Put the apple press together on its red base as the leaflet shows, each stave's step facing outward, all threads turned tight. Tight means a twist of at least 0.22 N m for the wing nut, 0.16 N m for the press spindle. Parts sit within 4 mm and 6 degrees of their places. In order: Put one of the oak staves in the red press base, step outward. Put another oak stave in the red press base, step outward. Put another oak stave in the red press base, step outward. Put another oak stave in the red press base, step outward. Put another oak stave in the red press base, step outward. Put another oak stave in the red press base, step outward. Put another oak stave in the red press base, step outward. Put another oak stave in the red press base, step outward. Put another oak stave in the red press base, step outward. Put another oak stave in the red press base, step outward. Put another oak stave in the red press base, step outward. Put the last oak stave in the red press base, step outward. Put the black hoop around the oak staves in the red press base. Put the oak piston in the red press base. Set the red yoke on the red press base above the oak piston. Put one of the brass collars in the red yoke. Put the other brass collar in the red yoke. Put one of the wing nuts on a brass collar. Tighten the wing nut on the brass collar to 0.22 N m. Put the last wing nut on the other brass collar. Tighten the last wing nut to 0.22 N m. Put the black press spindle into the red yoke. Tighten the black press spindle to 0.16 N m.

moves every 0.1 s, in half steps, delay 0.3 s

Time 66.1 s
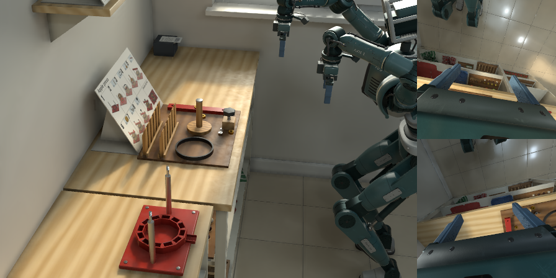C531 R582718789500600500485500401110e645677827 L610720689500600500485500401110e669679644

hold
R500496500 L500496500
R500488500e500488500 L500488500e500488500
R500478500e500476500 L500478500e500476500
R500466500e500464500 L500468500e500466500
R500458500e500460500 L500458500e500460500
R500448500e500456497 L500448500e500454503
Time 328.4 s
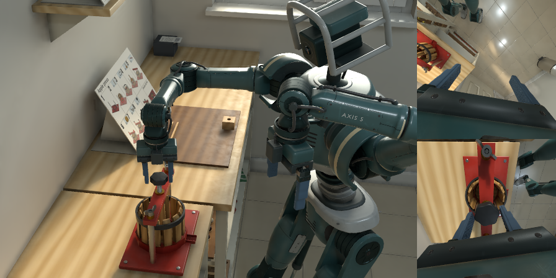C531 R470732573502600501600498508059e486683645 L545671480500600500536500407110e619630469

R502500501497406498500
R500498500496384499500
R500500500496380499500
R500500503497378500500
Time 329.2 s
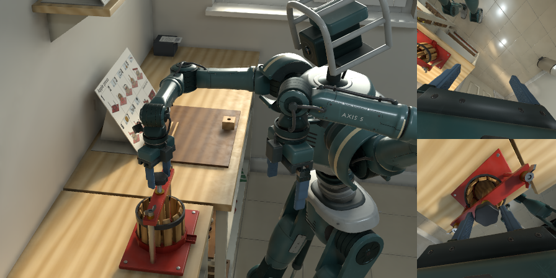C531 R470732574503600501536498593059e486683646 L545671480500600500536500407110e619630469

R500500500496380499500
R500500500496378499500
R499500502496378499500
R497500500496378499500
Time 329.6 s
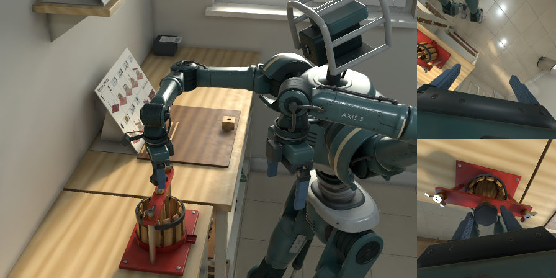C531 R470732574503600500451501587059e486683646 L545671480500600500536500407110e619630469

R497500500496380499500
R498500499497380500500
R500500500497378500500
R500500500496378499500
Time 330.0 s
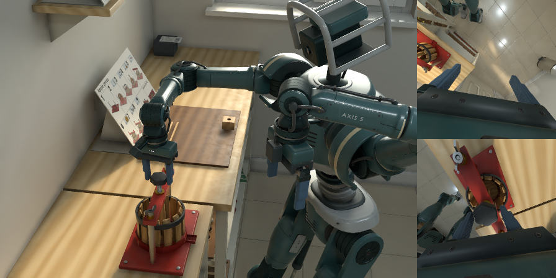C531 R470732574503600500401503516059e486683646 L545671480500600500536500407110e619630469

R498500499496380499500
R498500499496380499500
R500500497496378499500
R501500498497378500500
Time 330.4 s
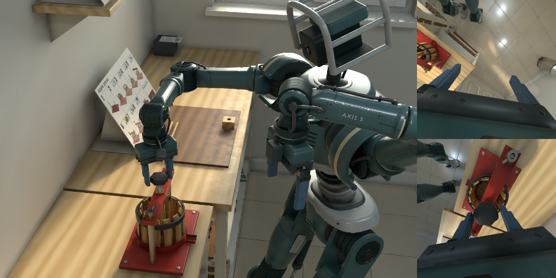C531 R470732574503600500425503434059e486683646 L545671480500600500536500407110e619630469

R501500498497378500500
R501500498498380499500e500492500
R501500498497380498500
R501500498496378499500
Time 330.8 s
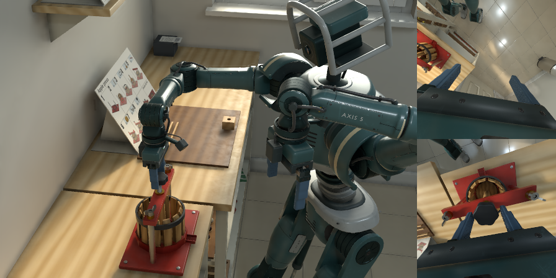C531 R469732574503600500504500400059e486683646 L545671480500600500536500407110e619630469

R501500498496386499500
R500500500497428500500
R500500500500474500500
hold
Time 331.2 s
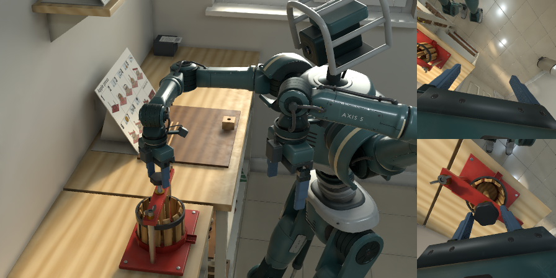C531 R470732573503600501579498439059e486682645 L545671480500600500536500407110e619630469

R500500500500500500500
hold
hold
R500500500500500500460
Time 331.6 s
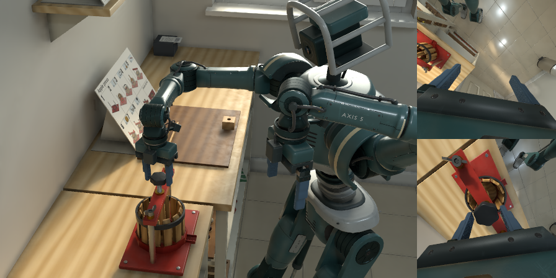C531 R470732573503600501591498458059e486683645 L545671480500600500536500407110e619630469

R500500500500500500460
R500500500500500500460
R500500500500500500490
R500500500500528500490
R499500502503574500490
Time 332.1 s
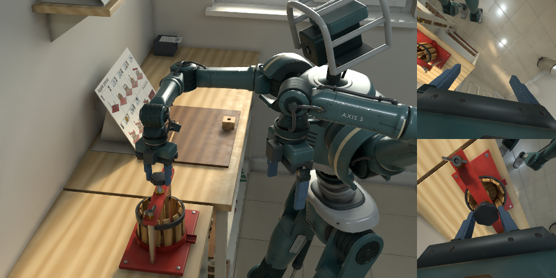C531 R470732573503600501591498458050e486683645 L545671480500600500536500407110e619630469

R497500500504608501500
R497500500504618501500
R497500500506620502500
R497500500506622502500
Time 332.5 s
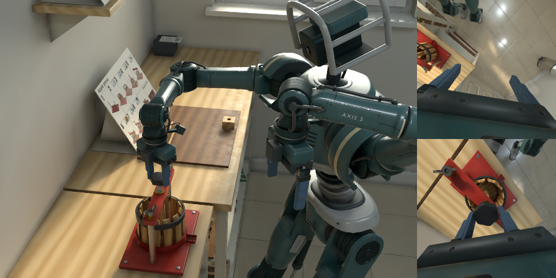C531 R470732573504600500563498422050e486683645 L545671480500600500536500407110e619630469

R497500500508604503500
R497500500508572503500e500490497
R497500500507550500500
R498502499504542501500
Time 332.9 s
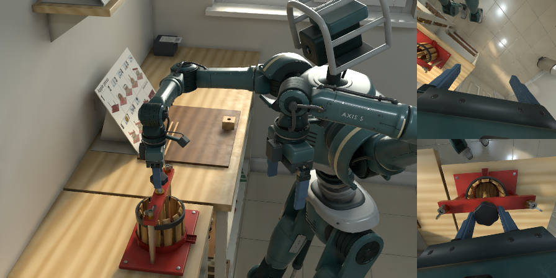C531 R469732574503600499484499401050e486684646 L545671481500600500536500407110e619630469

R498502499504540501500
R497502500504538501500
R497502500506556499500
R497502500506590499500
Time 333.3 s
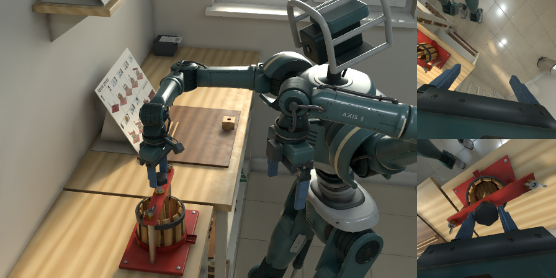C531 R470732574503600500452501412050e486683646 L545671480500600500536500407110e619629469

R497502500506612499500
R497502500506620499500
R497502500506622499500
R497502500506622499500
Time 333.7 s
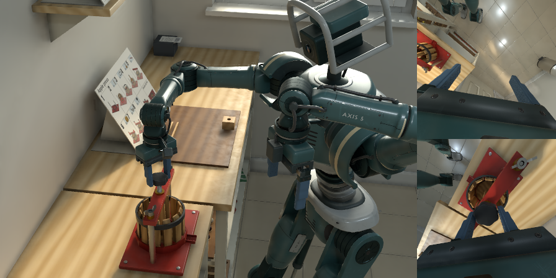C531 R470732574502600500411502454050e486683646 L546671480500600500536500407110e619629469

R497502500503622500500e498492499
R497502500504622501500
R497502500504622501500
R497502500504620501500
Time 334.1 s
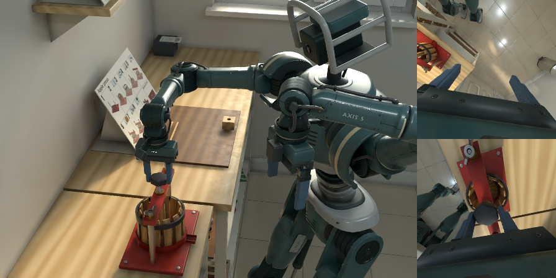C531 R470732574503600500408503539050e486683646 L545671480500600500536500407110e619630469

R497502500505620504500
R497502500508622503500
R497502500509622502500
R497502500509622502500
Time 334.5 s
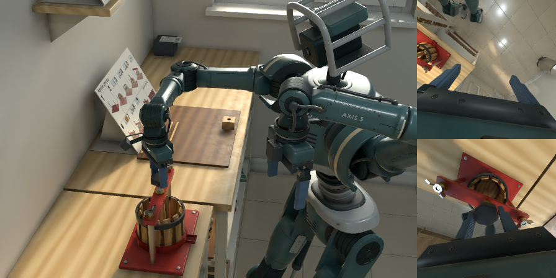C531 R470733574504600499472502596050e486683647 L545671480500600500536500407110e619631470

R499502502510622500500
R499502502510620500500
R497504500508620499500
R497504500507622498500
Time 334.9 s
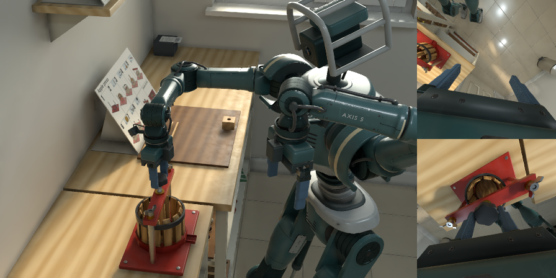C531 R470733573502600498557500582050e486684647 L545671480500600500536500407110e619631470

R499504502505596496500
R499504502504548498500
hold
hold
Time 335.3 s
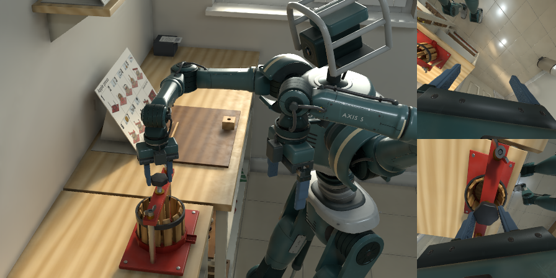C531 R470733573501600500599499515050e486684646 L545671480500600500536500407110e619631470

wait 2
R499502502501500496510
R499502502501500496509
R500502500501498498500
hold
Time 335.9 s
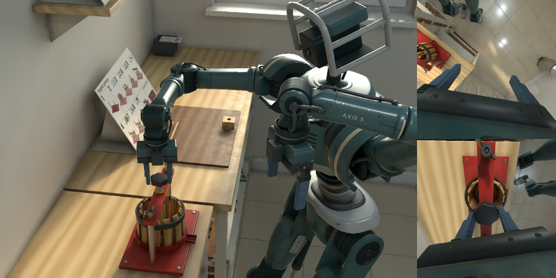C531 R470733573502600500600498509050e486684646 L545671480500600500536500407110e619631470

R503500500500472500500
R502500501498426499500
R502500501497392498500
R500500503496382499500
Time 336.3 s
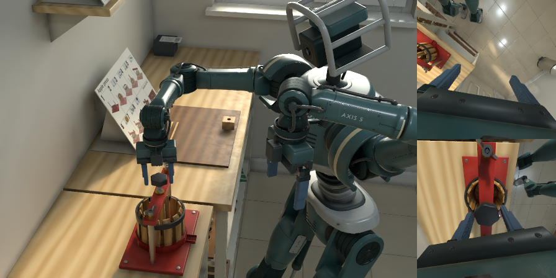C531 R470733573503600501599497511059e486684645 L545671480500600500536500407110e619631470

R499500502496380499500
R499500502496378499500
R500500500497378498500e500494500
R499500502496380499500
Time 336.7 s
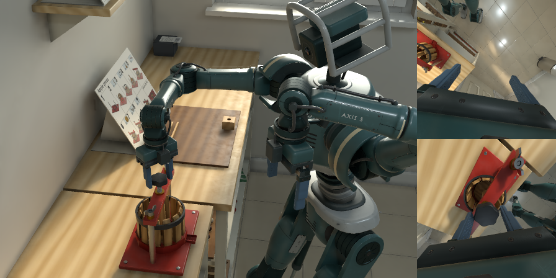C531 R470733574503600501564498577059e486684646 L545671480500600500536500407110e619631470

R499500502496380499500
R499500502496378499500
R499500502496378499500
R497500500496380499500
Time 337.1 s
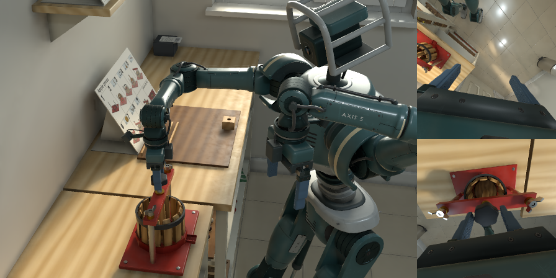C531 R470733574503600501481500598059e486683646 L545671480500600500536500407110e619630469

R498500499497380500500
R498500499497378500500
R500500500496378499500
R498500499497380498500
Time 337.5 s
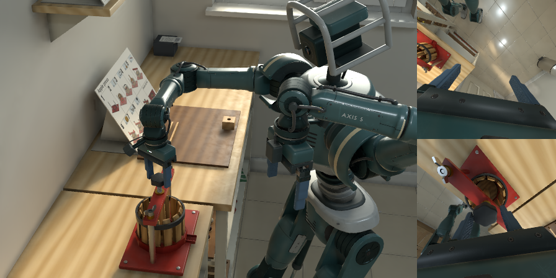C531 R470733574503600500412502548059e486684646 L545671480500600500536500407110e619630469

R498500499497380498500
R500500497496378499500e500494500
R501500498496378499500
R500500500496380499500
